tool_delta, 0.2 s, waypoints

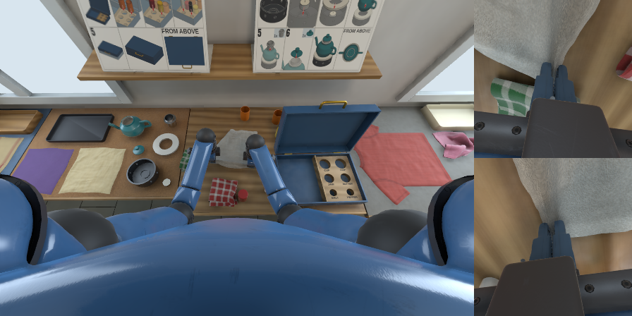R 76 824 381, 0 100 2, 8 -2 100, 6. L -127 806 399, 0 100 2, 0 2 -100, 6. Base. Head 0 63. Camera 850, 0 89 45, 100 0 0

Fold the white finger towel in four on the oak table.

R500509481496500494501 L499502489504500501501 B500500500
